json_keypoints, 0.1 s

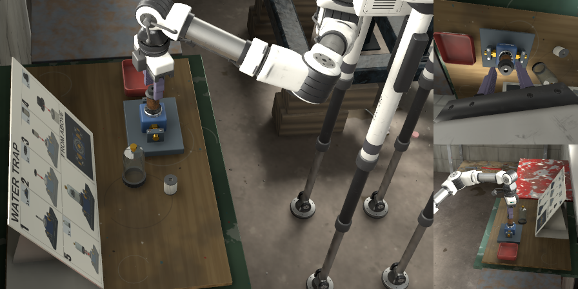R 715 210 159, 0 0 -100, -38 92 0, 41. Base. Camera 768 1371 1338, -12 -64 -76, -99 9 7
{"arm": {"points": [715.0, 210.0, 279.1, 726.7, 181.6, 159.2, 703.5, 237.9, 159.1]}, "base": [0.0, 0.0, 0.000]}

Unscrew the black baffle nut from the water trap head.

{"arm": {"points": [715.1, 210.0, 279.1, 713.6, 193.3, 159.2, 716.6, 226.2, 159.1]}, "base": [0.1, 0.0, 0.000]}
